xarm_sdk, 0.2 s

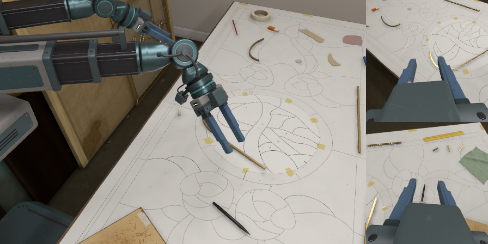R 264 -790 307, -26 -66 -71, -94 33 4, 40. L 606 -458 329, 52 -59 -62, -74 -67 0, 40. Camera -261 -882 881, 66 28 -70, 39 -92 0
right.set_servo_cartesian([263.6, -790.0, 307.2, 176.9, -45.0, -106.9])
right.set_gripper_position(425)
left.set_servo_cartesian([606.0, -457.9, 329.0, 179.6, -51.9, -47.7])
left.set_gripper_position(425)

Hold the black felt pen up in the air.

right.set_servo_cartesian([253.2, -797.1, 310.9, 178.8, -46.4, -112.2])
left.set_servo_cartesian([598.2, -481.9, 335.9, 180.4, -53.6, -50.4])
